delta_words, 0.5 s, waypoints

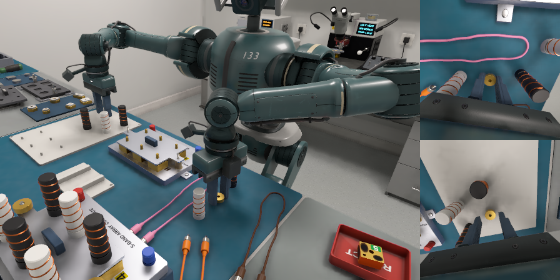R -335 386 864, 0 100 0, -76 0 65, 38. L 29 415 492, 0 100 0, 77 0 64, 23. Base. Camera 430, 1 49 87, 100 -3 0

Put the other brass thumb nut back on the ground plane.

R down 23 away 1 L tipaway 0 close 23
